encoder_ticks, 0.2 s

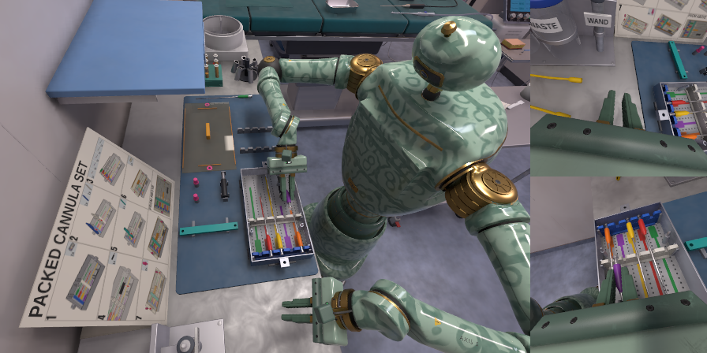R joints 88 39 -85 122 -119 56 -9, 443 13 79, 14 70 -70, 98 -21 -1, 12. L joints 99 73 -87 114 90 -57 -144, 577 299 124, 63 -30 -71, -44 -90 -1, 14. Torso joints 255. Base. Camera 698 327 727, -27 -51 -82, -93 36 9
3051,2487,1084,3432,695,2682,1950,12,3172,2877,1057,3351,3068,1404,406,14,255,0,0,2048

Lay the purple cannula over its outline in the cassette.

3058,2371,1071,3339,666,2678,1984,0,3171,2877,1056,3350,3067,1406,405,14,256,0,0,2048
